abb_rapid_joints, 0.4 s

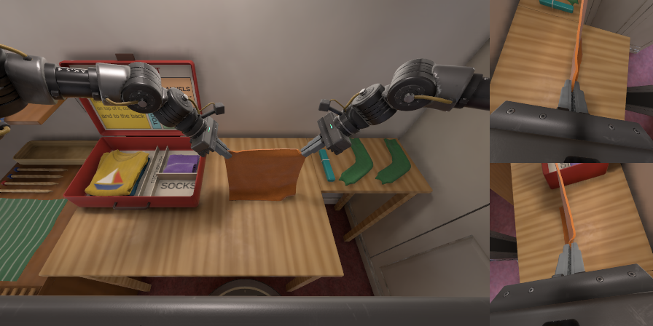R joints 100 47 -108 106 -46 21 -115, 522 -189 236, 0 58 -81, 100 0 0, 3. L joints 101 29 -113 105 -35 13 -100, 522 55 226, 0 -58 -81, -100 0 0, 3. Torso joints 746. Base. Head 0 52. Camera 125 -1 685, 62 0 -79, 0 -100 0
T_ROB_R: MoveAbsJ [99.7,47.0,-108.1,105.5,-45.6,21.0,-115.0], vmax, fine, tool0;
T_ROB_R: g_MoveTo 2.8;
T_ROB_L: MoveAbsJ [100.8,29.1,-113.3,104.6,-35.1,13.1,-100.1], vmax, fine, tool0;
T_ROB_L: g_MoveTo 3.0;
Set_torso [745.8];
Set_base [0.0,0.0,0.0];
Set_head [0.1,51.9];

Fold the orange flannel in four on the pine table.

T_ROB_R: MoveAbsJ [96.4,43.3,-109.3,97.1,-44.3,22.5,-119.5], vmax, fine, tool0;
T_ROB_R: g_MoveTo 4.2;
T_ROB_L: MoveAbsJ [97.6,26.3,-114.6,95.9,-34.2,16.0,-104.7], vmax, fine, tool0;
T_ROB_L: g_MoveTo 2.1;
